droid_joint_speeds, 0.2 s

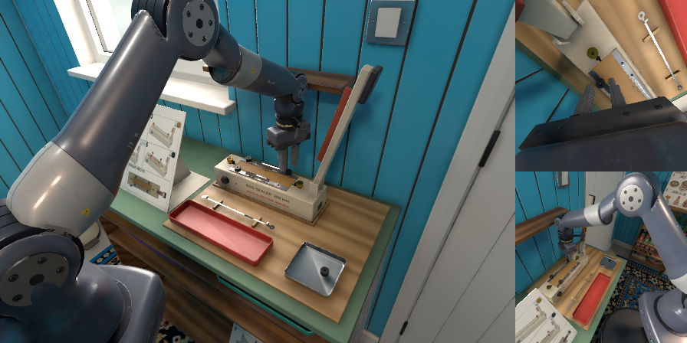R joints 39 60 58 0 62 110, 512 -364 126, 0 0 -100, -52 85 1, 29. Torso joints 584. Base. Camera -168 -311 600, 81 4 -59, 1 -100 -6

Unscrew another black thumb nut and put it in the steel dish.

[-0.01, 0.00, 0.01, 0.00, -0.03, 0.03, 0.74, 0.000, 0.000, 0.000, 0.00]
